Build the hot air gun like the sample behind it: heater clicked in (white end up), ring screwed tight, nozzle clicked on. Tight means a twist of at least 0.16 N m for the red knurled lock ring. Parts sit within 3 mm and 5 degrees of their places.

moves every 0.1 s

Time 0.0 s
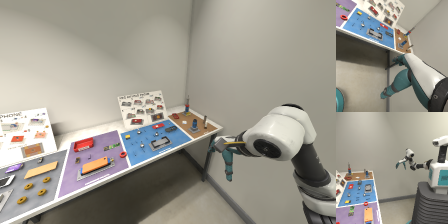C527 R546583322500600500485500599096t515488623i521606624m504606625r487607622l472604602e603590280 E492522

R498498499
R499495499
R499487498e503488496
R499479498501500500500e503480494
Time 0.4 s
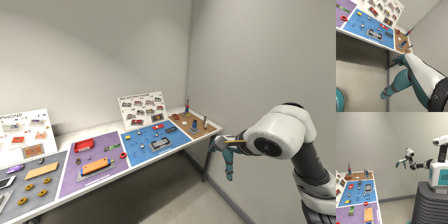C526 R546582323500600500485500599096t515488623i521606624m504606625r487607622l472604602e602591281 E492522

R498473498e501477495
R498474499e500478496
R499476500e501478495
R499482500e503481492
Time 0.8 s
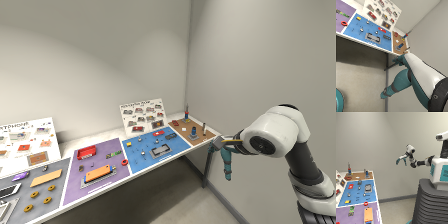C524 R546583326499600501485499599096t515488623i521606624m504606625r487607622l472604602e600592285 E492522

R499490500e505486489
R498497500e505493492
hold
hold
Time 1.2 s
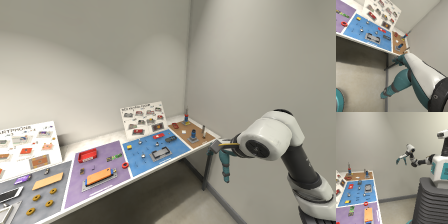C524 R545586328500600501485499599096t515488623i521606624m504606625r487607622l472604602e601593284 E492522

R499497500500500500500
hold
B501497504
B505490514
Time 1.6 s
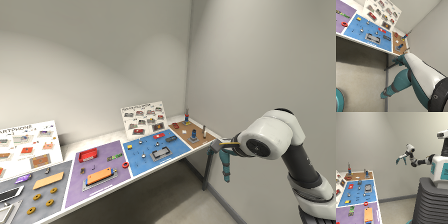C524 R546585328500600501485499599096t515488623i521606624m504606625r487607622l472604602e601592284 E492522

B510480527
R501500502 B515470540
B519461551
B523455561
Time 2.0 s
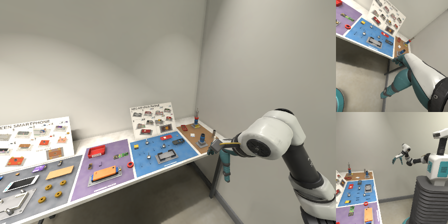C524 R546585328500600501485499599096t515488623i521606624m504606625r487607622l472604602e602592285 E492522

B526451568
B527448572
B528446574
B528447573
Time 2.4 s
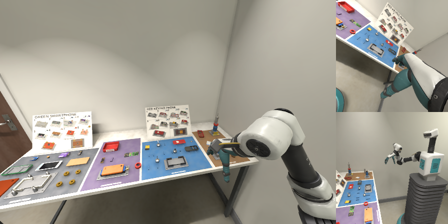C524 R545585328499600501485499599096t515488623i521606624m504606625r487607622l472604602e599593280 E492522

B526451568
B523455562
B521460555
B516468544
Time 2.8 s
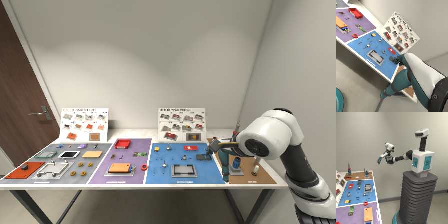C524 R544585327499600500485500599096t515488623i521606624m504606625r487607622l472604602e598593282 E492522

B511478531
B506487518
hold
hold
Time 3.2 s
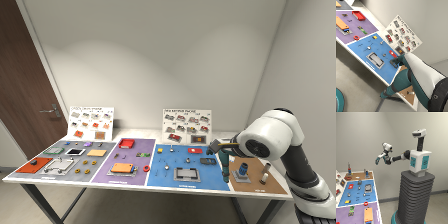C524 R544585327499600500485499599096t515488623i521606624m504606625r487607622l472604602e598593285 E492522

hold
hold
R502500502
hold
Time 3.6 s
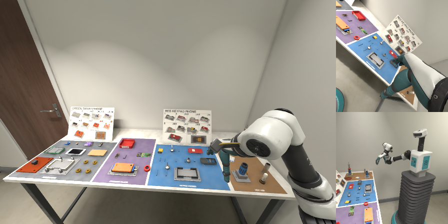C524 R545585328499600500485500599096t515488623i521606624m504606625r487607622l472604602e601592284 E492522

hold
hold
E499500
E486505
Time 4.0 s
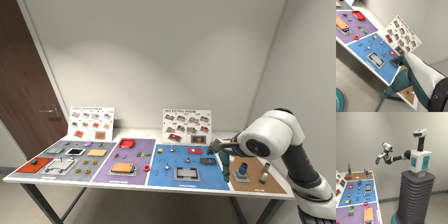C524 R545585328499600500485499599096t515488623i521606624m504606625r487607622l472604602e600592285 E492522

E458515
E426527
E400536
R499499499 E392539
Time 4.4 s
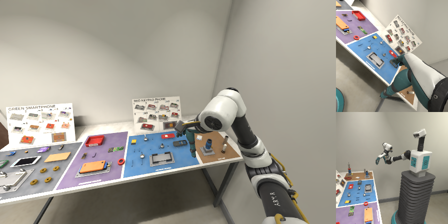C530 R511583338499600500455499589096t515488623i521606624m504606625r487607622l472604602e577590314 E473529

E403534
E433524
hold
hold
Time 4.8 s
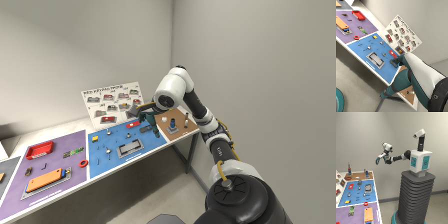C536 R479581338499600500432499573096t515488623i521606624m504606625r487607622l472604602e550588333 E457534

hold
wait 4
Rm500497500
Ri498500500m500480498r500487501l500497502
Ri496500500m501453483r500460494l502476507
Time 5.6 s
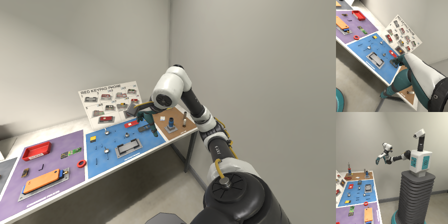C536 R479581338499600500431499572096t515488623i521606624m504600625r487604622l472604603e549588334 E457535

Ri495500500m502444459r502439468l506444494
Rm502460454r503449451l507439465
Ri498500500m501484467r502475452l504461454
Rm501497486r501495473l502490464
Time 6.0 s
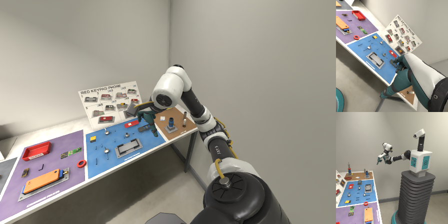C536 R479581338499600500431499572072t515488623i516604624m506545582r490541583l478541585e549588334 E457535

Rl500500488
Rl501500497
Rl501500498
Rl501500498
R498498498499501501500
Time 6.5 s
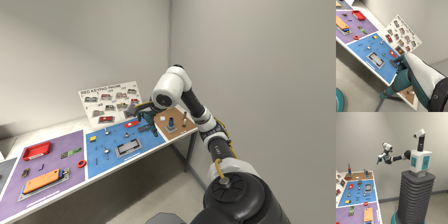C536 R478581338499600500431499572072t515488623i516605624m506544575r490540566l479538561e549588334 E457535

R496498497498502502500l500501499
R495498496497502503500
R495498496496503504500
R494499496495503505500
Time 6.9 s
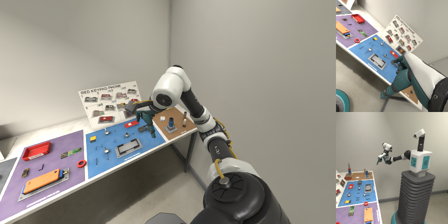C536 R477580336494600495434500575072t515488623i516605624m506544575r490540566l479539560e549588334 E457535

R494499495495504506500
R493498494494505506500
R491498494493505507500
R490498494492505508500
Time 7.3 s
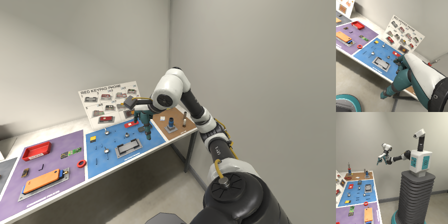C536 R473580334483598486439501579072t515488623i516605624m506544575r490540566l479539560e550589333 E457535

R490497493491506508500
R490496492489507509500
R489496492488508510500
R489496492487509510500
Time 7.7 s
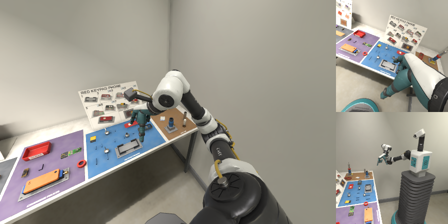C536 R468579331468591473448507585072t515488623i516605624m506544575r490540566l479539560e552589332 E457535

R488495492485509510500
R488493492484509510500
R488493492483510511500
R488492491481511511500
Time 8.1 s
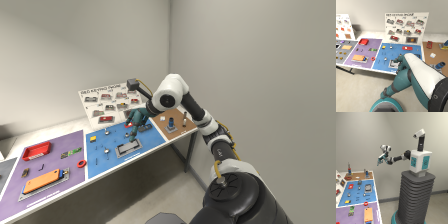C536 R463577328450576458458522588072t515488623i516605624m506544575r490540566l479539560e553590331 E457535

R488491492480511511500
R488490493478512511500
R489489494477512511500
R489488494475512511500
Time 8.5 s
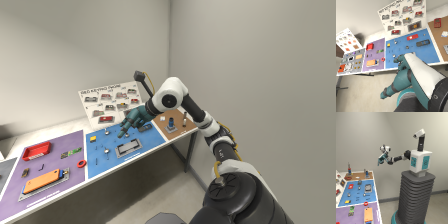C536 R457572325431550447468545584072t515488623i516605624m506544575r490540566l479539560e555591330 E457535

R489487495474513510500
R490486497472513510500
R491486498470513509500
R492486500469513509500
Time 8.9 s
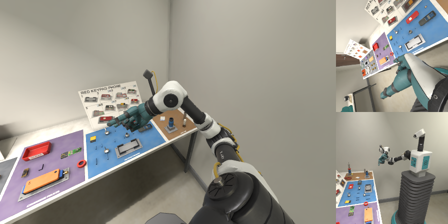C536 R454566324418520447474570567072t515488623i516605624m506544575r490540566l479539560e557592329 E457535

R493486502467513509500
R494486504466513508500
R494486505465513507500
R495487507464513507500
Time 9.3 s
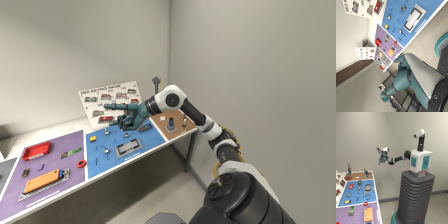C536 R450558327407483466474593524072t515488623i516605624m506544575r490540566l479539560e559593327 E457535

R496488509462513507500
R498489511461512507500
R499490512460511507500
R499492514459511506500
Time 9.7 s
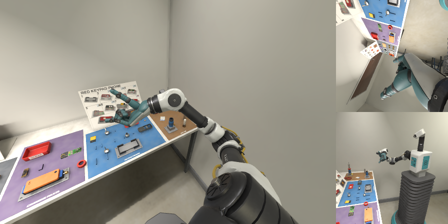C536 R450554334407463500464590474072t515488623i516605624m506544575r490540566l479539560e563594325 E457535

R500493515458510506500
R500494515458509506500
R501496516457509506500
R502497517457509506500
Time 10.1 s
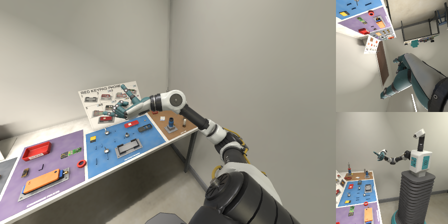C536 R451552343413468536452555432072t515488623i516605624m506544575r490540566l479539560e566594324 E457535

R503499519457508507500
R503500523456509508500
R505502530455511510500
R508506541455514513500
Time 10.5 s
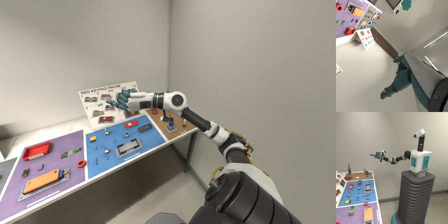C536 R454554356423491563437496422072t515488623i516606624m506544575r490540566l479539560e569594322 E457535

R513511550456518516500
R517514554457520518500
R522517552459520520500
R526520551462520521500
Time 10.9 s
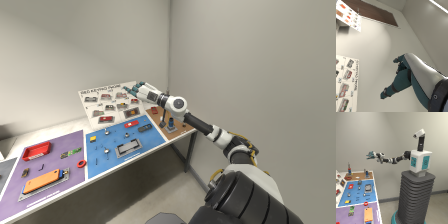C536 R462561377440516578429445457072t515488623i516606624m506544575r490540566l479539560e573594319 E457535

R531523549464521522500
R534523546467521524500e506503493
R536521542471521525500
R538519538475521526500
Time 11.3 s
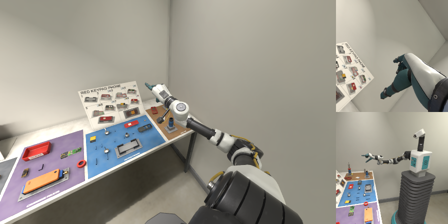C536 R477572398454538580450414512072t515488623i516606624m506544575r490540566l479539560e576595316 E457535

R540518533477521526500
R541518528480521526500
R540517524482521526500
R538517519483521526500
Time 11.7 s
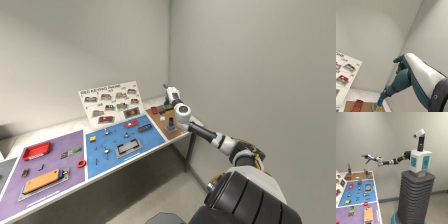C536 R495581411461547579495413549072t515488623i516606624m506544575r490540566l479539560e577596313 E457535

R537517515484521525500
R534519511485520523500
R532521508486519522500
R530523504487519521500
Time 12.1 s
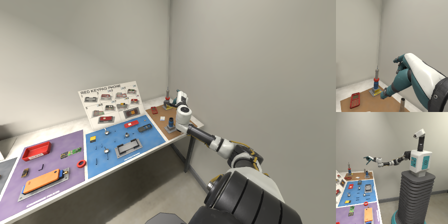C536 R513592418467553578545436563072t515488623i516606624m506544575r490540566l479539560e576600312 E457535

R528524501487519519500
R525525498488518517500
R523525496489517515500
R521525494489516514500
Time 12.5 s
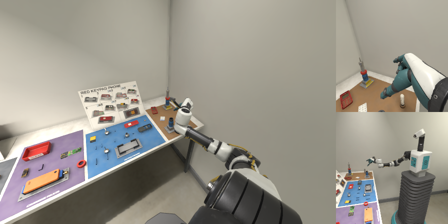C536 R524604417473560576574462556072t515488623i516606624m506544575r490540566l479539560e574603310 E457535

R519524492489515512500
R517523491490515511500
R514521490491514509500
R512520489491513508500
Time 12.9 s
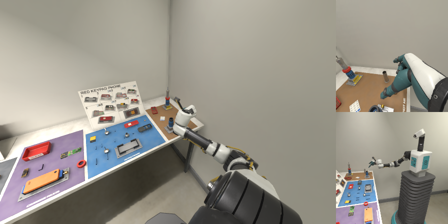C536 R531614414478566572587481545072t515488623i516606624m506544575r490540566l479539560e572605309 E457535

R511518489492511507500
R510516490493510506500
R508514490494509505500
R506512491494508504500
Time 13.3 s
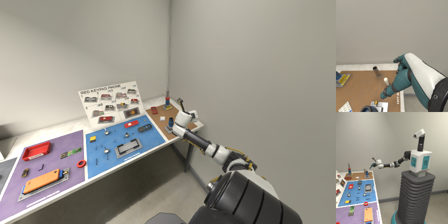C536 R536623409482572567595495531072t515488623i516606624m506544575r490540566l479539560e571607309 E457535

R505509491495507503500
R504507493496506502500
R503505494497504502500
R502503495498503501500
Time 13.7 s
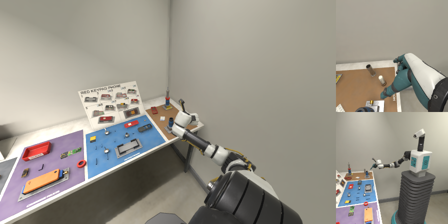C536 R538626406485575565597499523072t515488623i516606624m506544575r490540566l479539560e570608308 E457535

R501501497
hold
R499498499500500500500
R499498499
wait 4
R499497498
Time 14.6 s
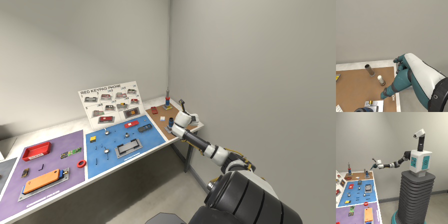C536 R538627406485575564597500522072t515488623i516606624m506544575r490540566l479539560e570608308 E457535

hold
hold
hold
R498511503t500509502i500491502
R497525508t500512501i500489501
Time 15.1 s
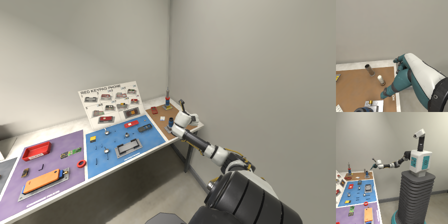C536 R538629406486575564597500522069t515489624i516603624m506544575r490540566l479539560e569609308 E457535

R495535511t500512501i500487501
R495537514t500511500i500489500
R495529517t500511500i500487500
R494517520t500511500i500488500
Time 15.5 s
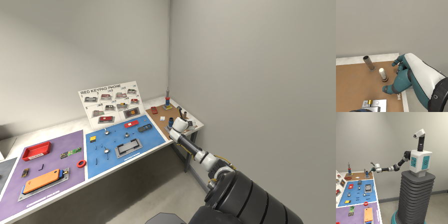C536 R536644413486575564597500522045t515505625i516586626m506544575r490540566l479539560e557617306 E457535

R495507517t500511500i500488500
R496503511t500510500i500489500
R498499505t500510500i500495500
Rt500504500
